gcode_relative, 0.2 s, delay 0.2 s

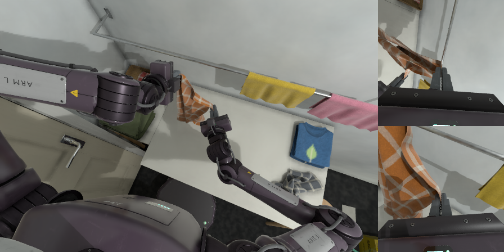R 517 -104 325, 90 24 -35, 36 -87 33, 2. L 518 27 529, 76 -10 -64, 65 3 76, 2. Base. Camera 215 -129 988, 29 16 -94, 23 -97 -9

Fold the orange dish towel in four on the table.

T1 G91 G1 X6.4 Y-6.4 Z10.7 A-5.1 B0.4 C3.8 S0.0
T2 G91 G1 X-0.3 Y8.3 Z0.0 A0.2 B0.3 C1.0 S0.0
